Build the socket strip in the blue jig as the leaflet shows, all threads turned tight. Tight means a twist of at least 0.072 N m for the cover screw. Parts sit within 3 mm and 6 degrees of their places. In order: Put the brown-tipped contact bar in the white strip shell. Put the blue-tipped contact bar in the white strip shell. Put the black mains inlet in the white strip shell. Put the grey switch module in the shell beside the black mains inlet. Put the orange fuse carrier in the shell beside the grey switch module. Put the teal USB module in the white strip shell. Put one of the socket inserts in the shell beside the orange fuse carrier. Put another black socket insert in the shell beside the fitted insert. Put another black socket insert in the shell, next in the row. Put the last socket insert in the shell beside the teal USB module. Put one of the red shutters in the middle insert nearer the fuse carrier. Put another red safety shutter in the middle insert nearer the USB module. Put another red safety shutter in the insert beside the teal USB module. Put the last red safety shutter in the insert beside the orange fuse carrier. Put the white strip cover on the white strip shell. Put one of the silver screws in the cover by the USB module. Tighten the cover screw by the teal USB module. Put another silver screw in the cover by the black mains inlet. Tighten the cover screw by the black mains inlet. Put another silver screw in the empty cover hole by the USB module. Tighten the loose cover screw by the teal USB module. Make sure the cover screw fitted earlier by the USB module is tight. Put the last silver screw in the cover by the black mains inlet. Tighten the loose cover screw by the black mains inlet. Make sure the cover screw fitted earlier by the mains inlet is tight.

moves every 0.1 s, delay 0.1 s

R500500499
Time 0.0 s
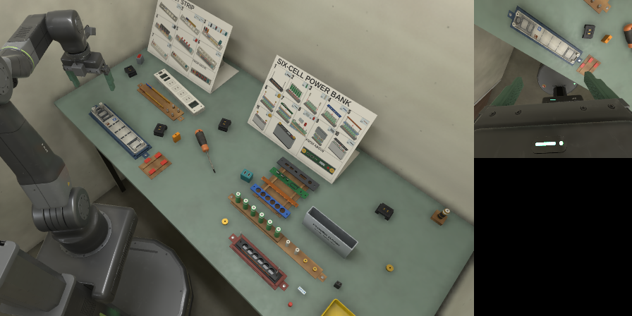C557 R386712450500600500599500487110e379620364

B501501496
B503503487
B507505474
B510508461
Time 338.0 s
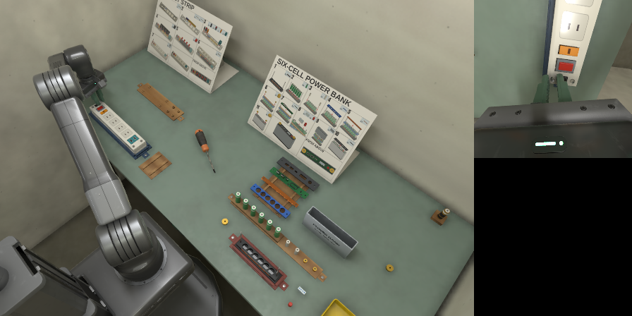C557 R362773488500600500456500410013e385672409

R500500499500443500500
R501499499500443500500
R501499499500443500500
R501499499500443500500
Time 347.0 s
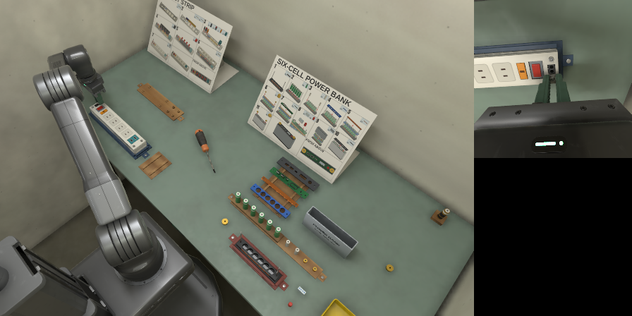C557 R362773488500600500427500569008e385672409

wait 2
R500503499
R500507499
R500512499
R500516499500504500500
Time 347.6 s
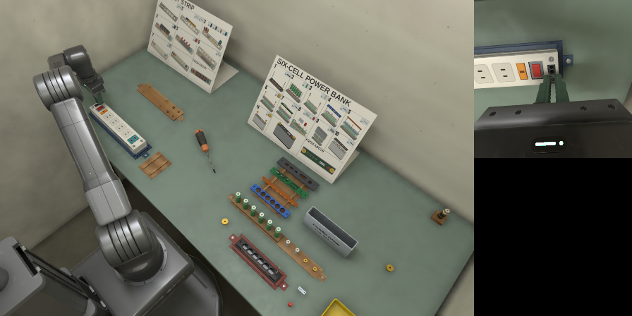C557 R362774488500600501427500569008e385672409

R500517499500523501500
R500517499499543501500
R500517499499553501500
R500517499499555500500
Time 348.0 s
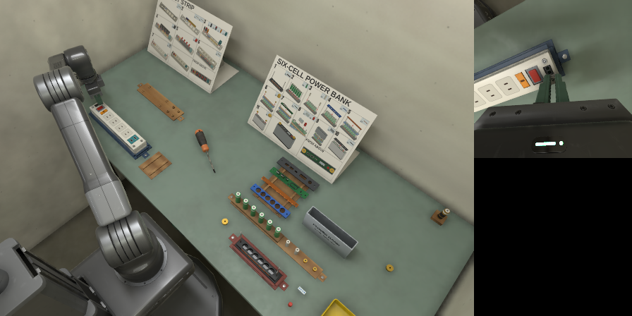C557 R362774488500600501461499592008e385673409

R500517499499555500500
R500516499499555500500
R500516499499555501500
R500516499499555501500
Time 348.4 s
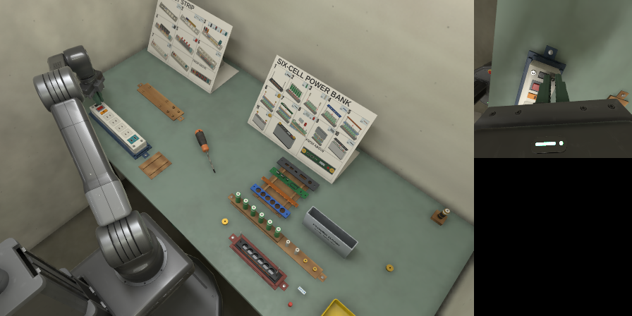C557 R362774488500600501530499595008e385673409

R500516499499556501500
R500516499499556500500
R500516499499555500500
R500516499499555500500
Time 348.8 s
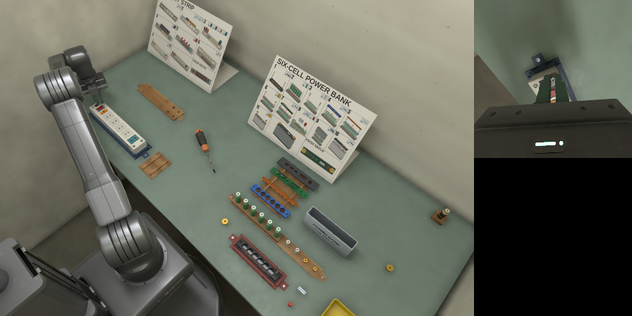C557 R362774488500600501594500535007e385673409

R500516499500556501500
R500516499500556501500
R500516499499555501500
R500516499499555500500
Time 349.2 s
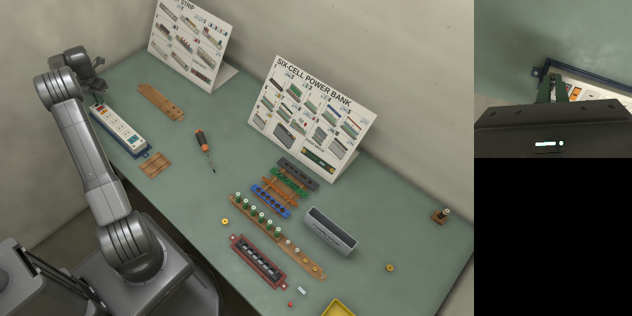C557 R362774488500600501594500466008e385673409

R500516499499555500500
R500516499499556501500
R500516499500556501500
R500516499500555500500
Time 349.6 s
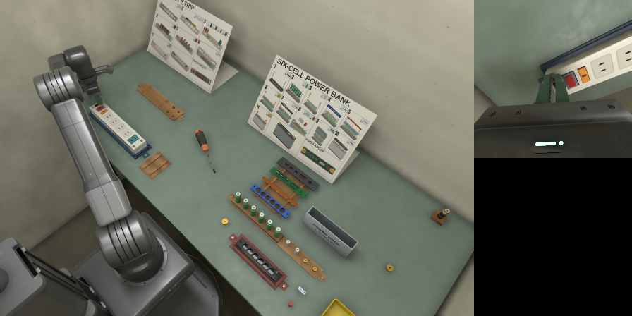C557 R362774488500600501531501405008e385673409

R500516499499555500500
R500516499499555501500
R500516499500556501500
R501516499500552500500
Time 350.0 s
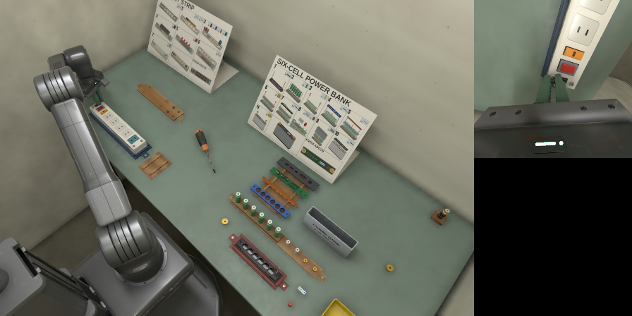C557 R362774489500600501454501411008e385673409

R501516499499533500500
R501516498499513500500
hold
R501516498499501500500
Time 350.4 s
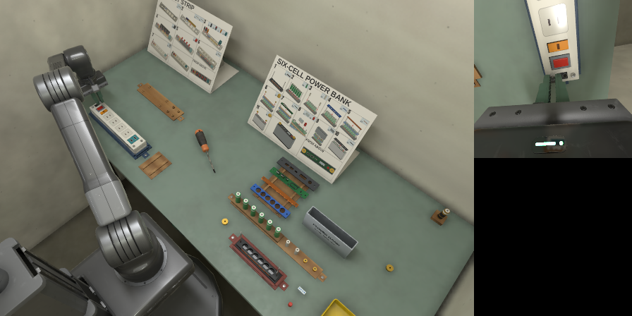C557 R362774489500600501423501436008e385673409

R501515498
R501508498
R501501498499500500510
R501499498499500500505
hold
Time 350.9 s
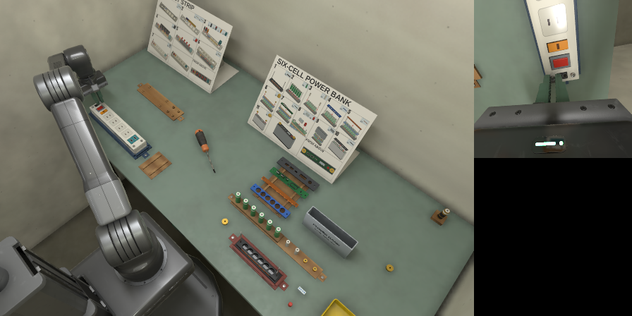C557 R362774489500600500423500436008e385673409

hold
hold
hold
hold
hold
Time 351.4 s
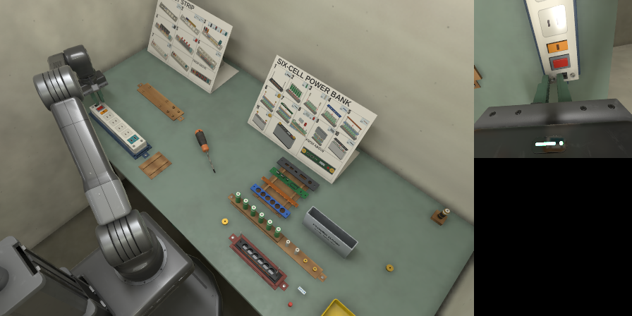C557 R362774488500600500423500436013e385672409

R501498499500496500500
R501498499500476500500
R500499499500456500500
R500500499500446500500
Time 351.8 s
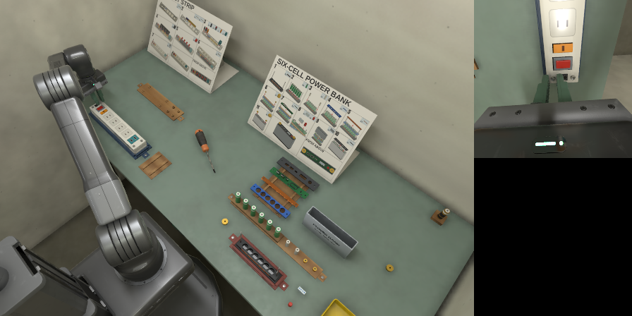C557 R362773488500600500433500426013e385672409

R500500499500443500500
R501499499500443500500
R500499499500447500500
R500500499500467500500
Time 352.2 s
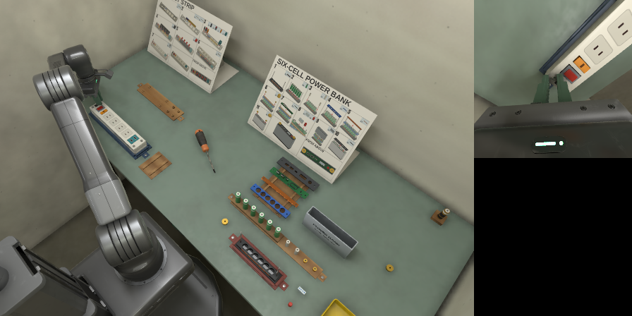C557 R362773488500600500518500402013e385672409

R500500499500487500500
hold
R501499499500500500487
hold
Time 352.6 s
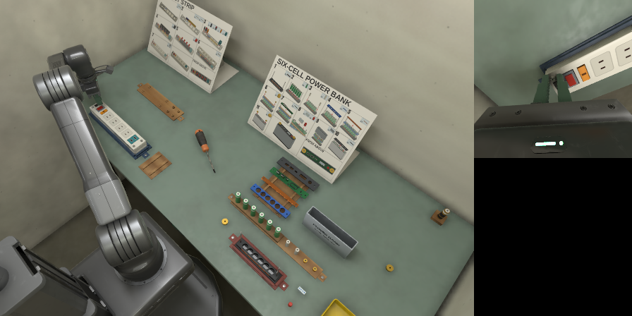C557 R362773488500600500538500407013e385672409

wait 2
R500500499
R500504499
R500508499
R500513499
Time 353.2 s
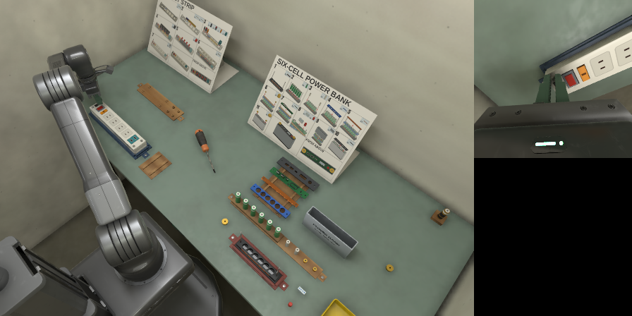C557 R362773488500600500537500407007e385672409

R500516499500504500500
R500517499500523501500
R501517499499544501500
R501517499499556501500
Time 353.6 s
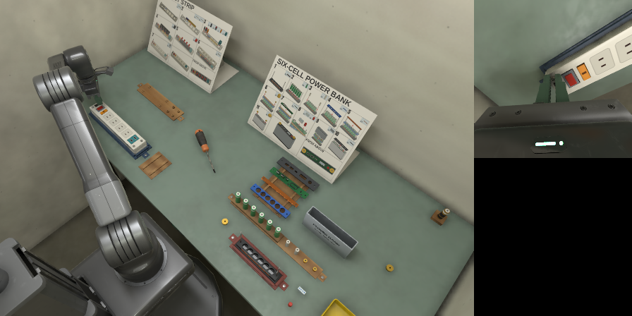C557 R362774488500600501525501403008e385673409

R501517499499558500500
R500517499499558500500
R501517499499554500500
R501517498499535500500
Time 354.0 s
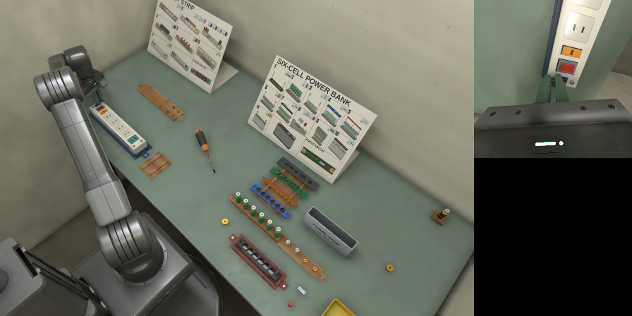C557 R362774489500600501455501410008e385673409

R501517498499514500500
hold
hold
R501508498
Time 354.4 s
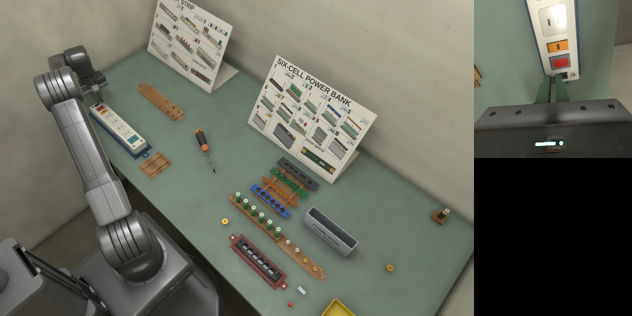C557 R362774489500600501423501436008e385673409

R501501498499500500510
R501499498499500500505
hold
hold
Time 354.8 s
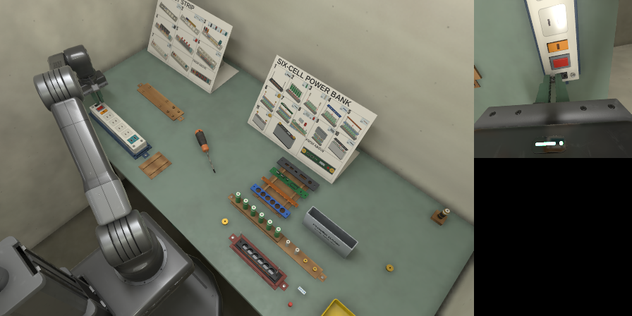C557 R362774489500600500423500436008e385673409

R501499498
hold
R500498499501499500500
R500495499500492500500
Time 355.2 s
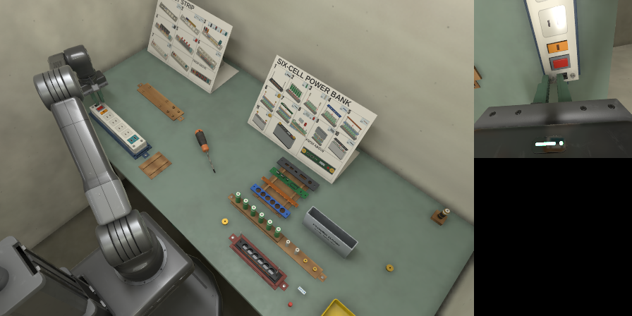C557 R362774488500600500423500436013e385672409

R499492498500485500500
R495493493500482500503
R489496487500481500500
R486498484500481500500
